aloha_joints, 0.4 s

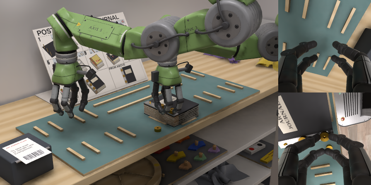R joints -44 -14 42 75 133 129 10, 348 64 67, 0 0 -100, -98 22 0, 16, tips 18 -16 146, 18 16 146, -18 6 143, -18 -7 143. L joints 18 -17 74 40 41 -120 -49, 481 330 110, 0 0 -100, -32 95 0, 32, tips 18 24 147, 18 -24 146, -18 -24 147, -18 24 146. Torso joints 774. Base. Camera -495 939 626, 69 -62 -38, -67 -74 -2
[0.319, -0.292, 1.293, 0.696, 0.713, -2.089, -0.850, 0.26, 0.018, 0.024, 0.147, 0.018, -0.024, 0.146, -0.018, -0.024, 0.147, -0.018, 0.024, 0.146, -0.772, -0.252, 0.733, 1.316, 2.330, 2.258, 0.180, 0.12, 0.018, -0.016, 0.146, 0.018, 0.016, 0.146, -0.018, 0.006, 0.143, -0.018, -0.007, 0.143, 0.774, 0.000, 0.000, 0.000]

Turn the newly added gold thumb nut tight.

[0.319, -0.292, 1.293, 0.696, 0.713, -2.089, -0.850, 0.26, 0.018, 0.023, 0.147, 0.018, -0.025, 0.147, -0.018, -0.023, 0.147, -0.018, 0.023, 0.146, -0.750, -0.206, 0.664, 1.352, 2.315, 2.282, 0.640, 0.01, 0.018, -0.008, 0.143, 0.018, 0.002, 0.141, -0.018, 0.002, 0.141, -0.018, -0.003, 0.141, 0.774, 0.000, 0.000, 0.000]
